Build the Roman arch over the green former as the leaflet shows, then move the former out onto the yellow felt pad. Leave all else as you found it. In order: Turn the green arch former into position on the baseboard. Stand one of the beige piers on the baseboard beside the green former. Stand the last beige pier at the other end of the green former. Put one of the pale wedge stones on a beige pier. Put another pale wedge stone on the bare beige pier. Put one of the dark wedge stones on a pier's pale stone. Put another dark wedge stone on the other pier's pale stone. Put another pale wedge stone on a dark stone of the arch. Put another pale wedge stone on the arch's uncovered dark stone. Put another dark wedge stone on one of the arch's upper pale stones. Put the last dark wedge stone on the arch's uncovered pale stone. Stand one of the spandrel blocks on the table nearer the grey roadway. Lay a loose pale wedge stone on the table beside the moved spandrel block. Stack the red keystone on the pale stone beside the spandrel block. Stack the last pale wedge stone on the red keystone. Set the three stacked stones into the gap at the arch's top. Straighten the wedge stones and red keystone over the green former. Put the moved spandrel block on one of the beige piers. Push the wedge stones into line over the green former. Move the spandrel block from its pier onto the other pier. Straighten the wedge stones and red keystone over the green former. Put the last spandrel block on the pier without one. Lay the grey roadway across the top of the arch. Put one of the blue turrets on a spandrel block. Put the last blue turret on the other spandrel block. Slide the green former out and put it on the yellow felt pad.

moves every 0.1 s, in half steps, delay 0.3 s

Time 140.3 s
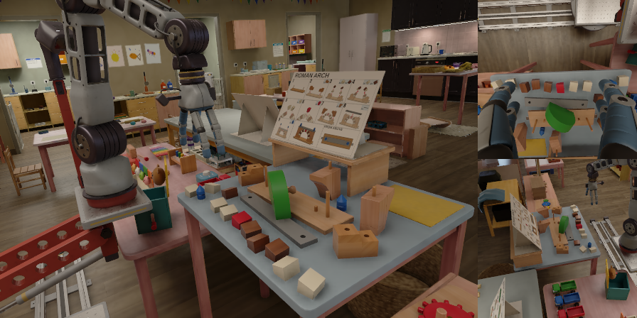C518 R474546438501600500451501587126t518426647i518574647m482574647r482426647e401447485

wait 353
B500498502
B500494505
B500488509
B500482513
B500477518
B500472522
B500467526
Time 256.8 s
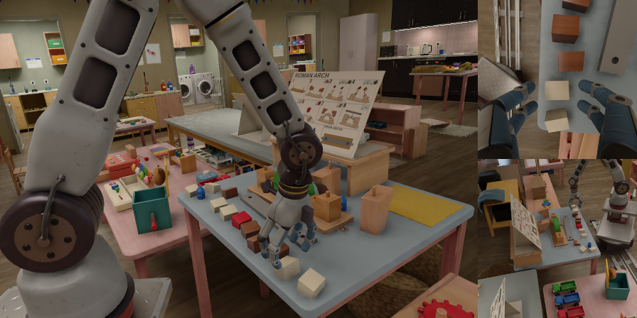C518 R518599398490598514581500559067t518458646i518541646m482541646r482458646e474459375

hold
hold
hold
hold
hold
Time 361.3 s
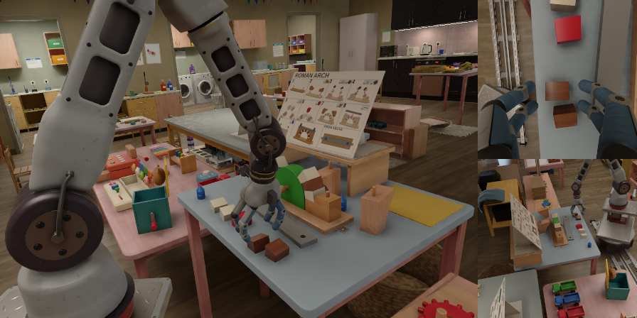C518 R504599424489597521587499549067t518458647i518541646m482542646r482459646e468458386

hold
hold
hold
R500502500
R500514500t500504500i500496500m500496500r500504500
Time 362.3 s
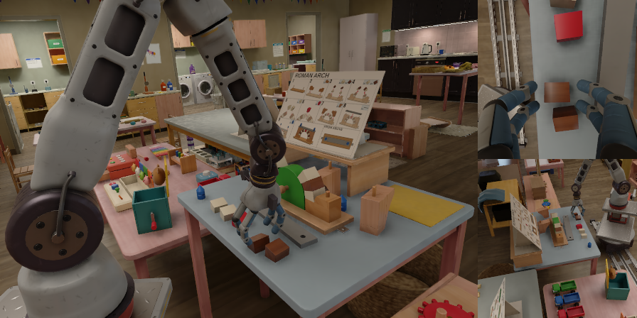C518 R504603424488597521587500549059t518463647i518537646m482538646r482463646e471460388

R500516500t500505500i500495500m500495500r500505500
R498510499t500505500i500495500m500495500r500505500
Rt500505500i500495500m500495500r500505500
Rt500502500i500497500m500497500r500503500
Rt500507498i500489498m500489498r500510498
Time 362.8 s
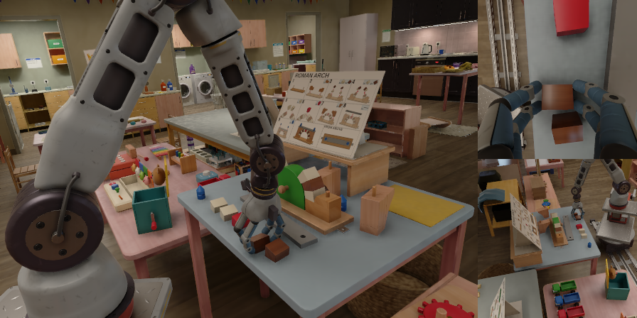C518 R504609424489597521587499549045t518470647i518531647m482531647r482469646e475463390

Rt500513496i500481495m500481495r500518495
Rt500514496i500478494m500479494r500520494
R500498500i500479494
R503482503498500499500
R508462509495500496500
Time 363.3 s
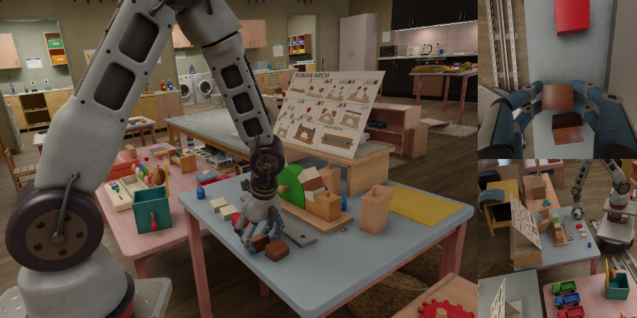C518 R504609424489597521587499549042t518472646i518530646m482530646r482471646e475463390

R522444530486500492500
R539434550477500487500
R549428565470498482500
R556426569468500482500
R558428572468500482500
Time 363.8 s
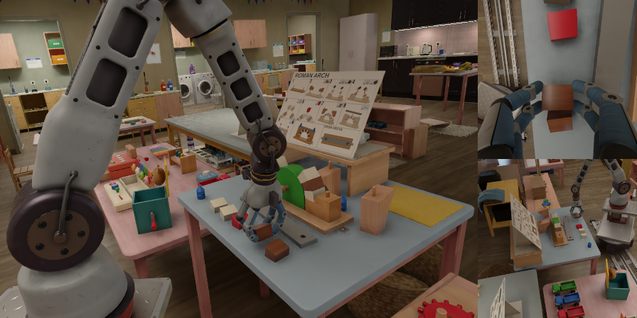C518 R508599430494599513587499550042t518472646i518530646m482529646r482471646e467460391

R558428570468500482500
R556428571468500480500
R556430571468500480500
R558432572468500482500
R559438574470500482500
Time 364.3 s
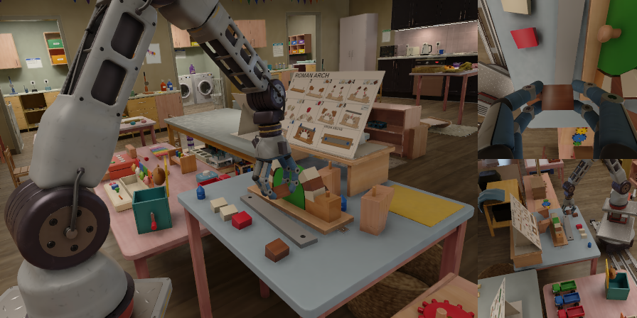C518 R523580447510598485586499550042t518472646i518530646m482529646r482471646e463462403

R561454575470500482500
R558476572472498483500
R544514555475498486500
R527542535481500488500
R514548517486500492500
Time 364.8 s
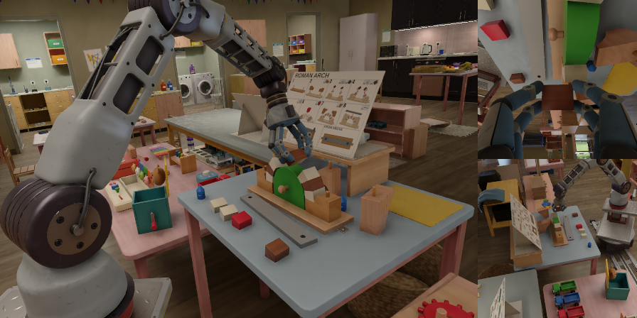C518 R538566465524588460586499551042t518472646i518530646m482529646r482471646e469476421

R505536506
R500520500496498499500
R500510500
hold
hold
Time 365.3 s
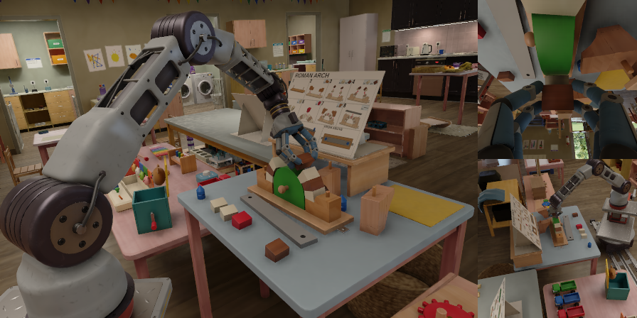C518 R542574470530581450586500551042t518472646i518530646m482529646r482471646e473487430

hold
hold
hold
hold
hold
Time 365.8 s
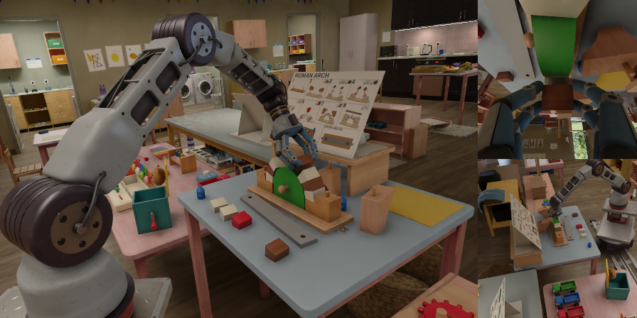C518 R542574470530581450586500551042t518472646i518530646m482529646r482471646e473487430

hold
hold
hold
hold
R498508499
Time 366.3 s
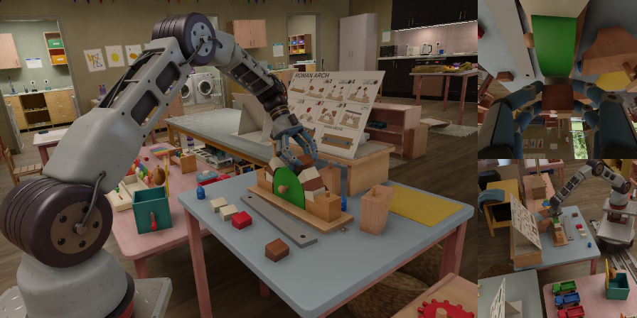C518 R542574470530581450586500551042t518472646i518530646m482529646r482471646e473487430

R498514501502500501500
R498518501
R500514500
R500510500
R500506500
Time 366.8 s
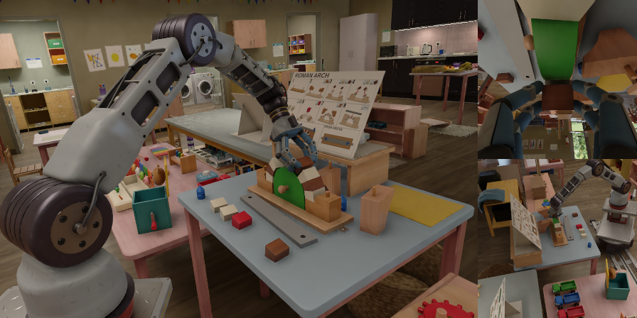C518 R542577470530582451586500551042t518472646i518530646m482529646r482471646e473487430

hold
hold
hold
hold
hold
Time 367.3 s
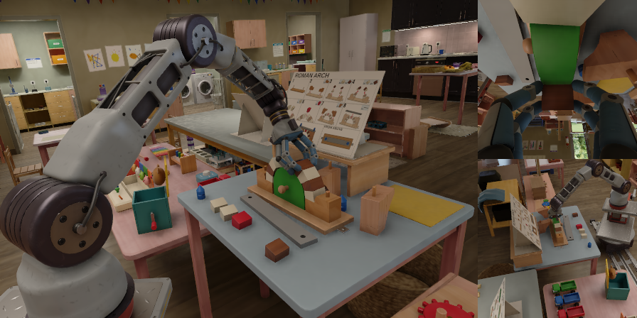C518 R541578470530582451586500551042t518472646i518530646m482529646r482471646e473488431

hold
hold
hold
hold
hold
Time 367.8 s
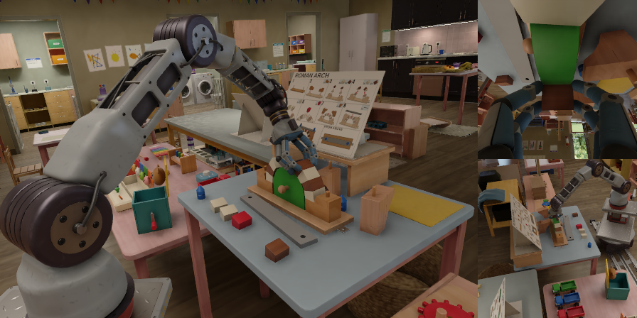C518 R542578470530582451586500551042t518472646i518530646m482529646r482471646e473488431

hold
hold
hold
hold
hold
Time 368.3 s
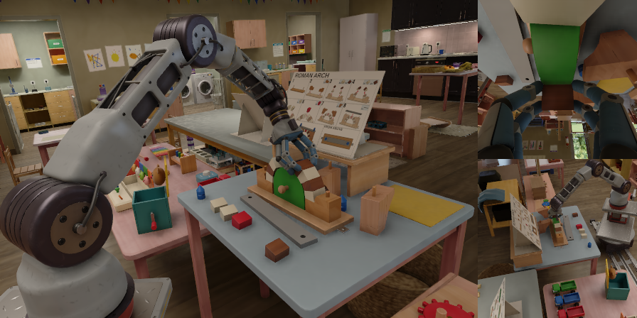C518 R542578470530582451586500551042t518472646i518530646m482529646r482471646e473488431

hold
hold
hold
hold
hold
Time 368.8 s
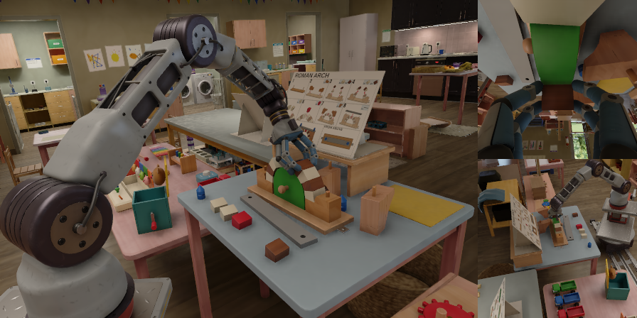C518 R542578470530582451586500551042t518472646i518530646m482529646r482471646e473488431

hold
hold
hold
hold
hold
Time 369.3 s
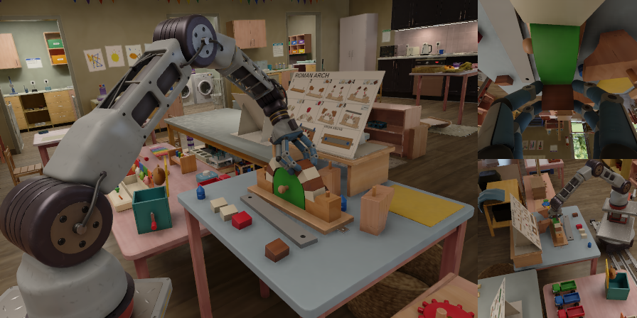C518 R542578470530582451586500551042t518472646i518530646m482529646r482471646e473488431

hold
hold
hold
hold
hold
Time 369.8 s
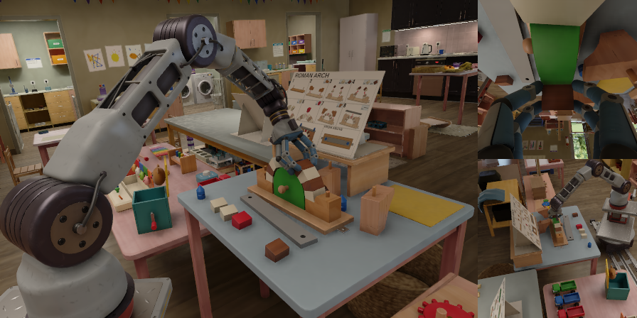C518 R542578470530582451586500551042t518472646i518530646m482529646r482471646e473488431

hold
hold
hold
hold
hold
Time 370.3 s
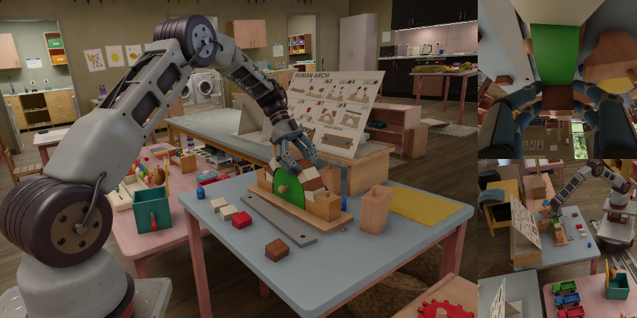C518 R542578470530582451586500551042t518472646i518530646m482529646r482471646e473488431

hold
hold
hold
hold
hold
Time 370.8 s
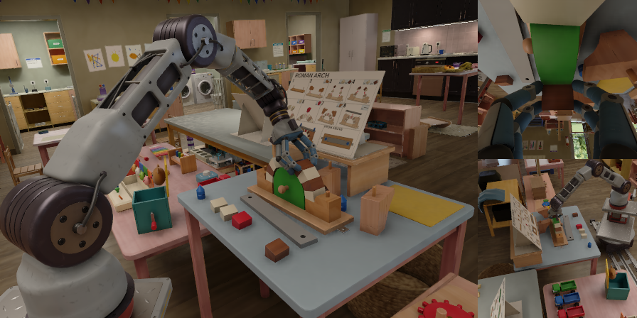C518 R542578470530582451586500551042t518472646i518530646m482529646r482471646e473488431

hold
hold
Ri500480494m500481494r500518495
Rt500506499i500490498m500491498r500509498
Rt500499500i500500501m500500501r500501500
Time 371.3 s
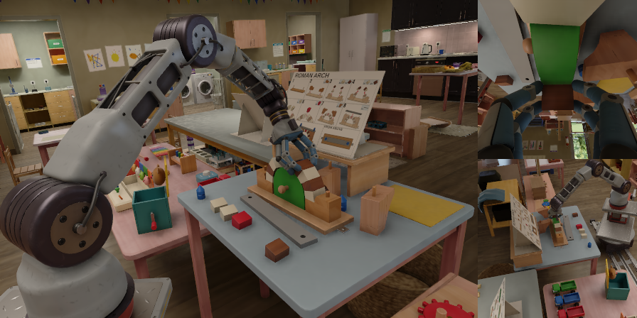C518 R542578470530582451586500551042t518472646i518530646m482529646r482471646e473488431

Ri500501500m500501500r500499500
hold
Rt500499500i500501500m500500499r500499500
Ri500501500m500501500r500499500
Rt500494500i500505500m500505500r500495500
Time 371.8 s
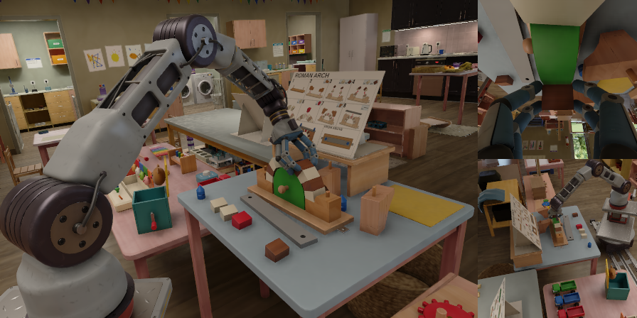C518 R541578470530582451586500551046t518470647i518532647m482531647r482469647e473488431

Rt500492500i500508500m500509500r500492500
R500498500t500491500i500509500m500509500r500491500
R500494500t500494500
R500474500501500502500r500496500
R499450498503498503500
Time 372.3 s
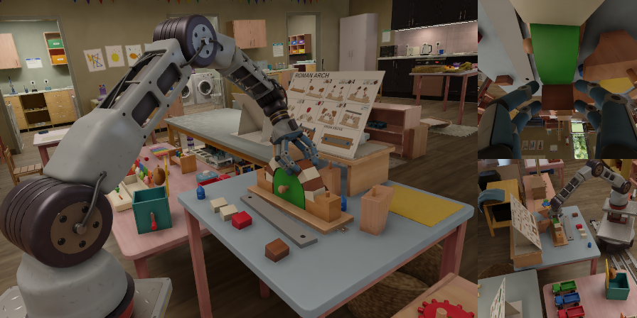C518 R542578470530582451586500551061t518462647i518539647m482539647r482462647e473488431

R493424483507498504500
R483414466510498507500
R469442436512496508500
R457488414512496508500
R452530402512496510500
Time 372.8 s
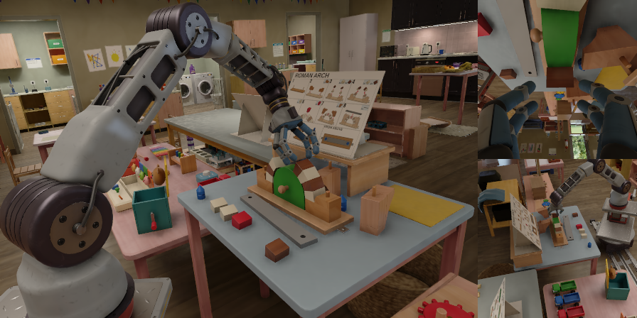C518 R540564466528585455585500552067t518459647i518542647m482541647r482459647e470479424

R453554406512498510500
R456566411512498508500
R457568414512496508500
R458570412514496508500
R457570414514496510500
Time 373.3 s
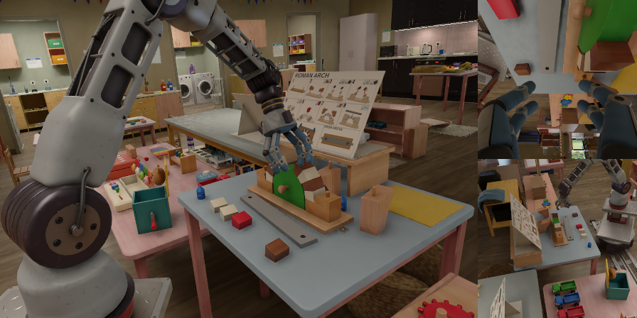C518 R529571444523591465583500555067t518459647i518542647m482541647r482458647e462463406

R457568416512496508500
R459564421510496507500
R467558431510498507500
R475550446508498507500
R483540466505498504500
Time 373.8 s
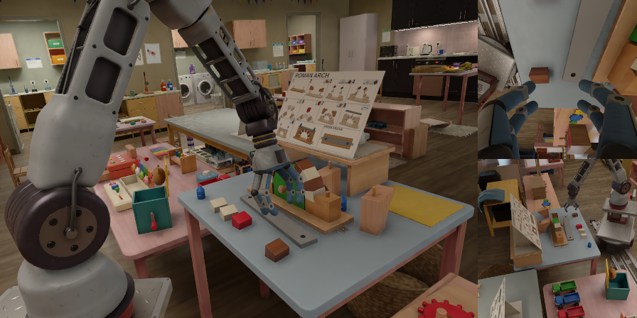C518 R518589422517596476581500559067t518459647i518542647m482541647r482458647e461458396

R491530483
R497518495502500501500
R500510500
hold
hold
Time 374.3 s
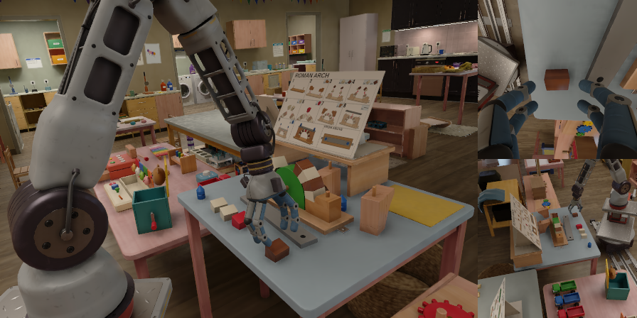C518 R514599414515597481580499560067t518459647i518542647m482541647r482458647e464459394

hold
hold
hold
hold
hold
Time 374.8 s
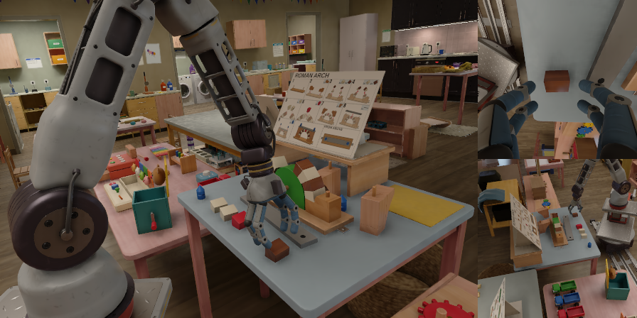C518 R514599414515597481580499559067t518459647i518542647m482541647r482458647e464459394

hold
hold
hold
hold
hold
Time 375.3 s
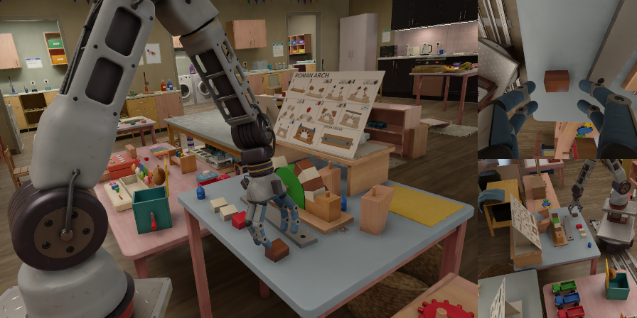C518 R514599414515597481580499559067t518459647i518542647m482541647r482458647e464459394

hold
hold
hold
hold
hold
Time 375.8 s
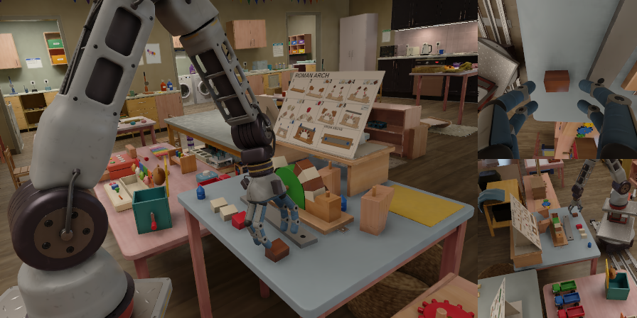C518 R514599414515597481580499559067t518459647i518542647m482541647r482458647e464459394

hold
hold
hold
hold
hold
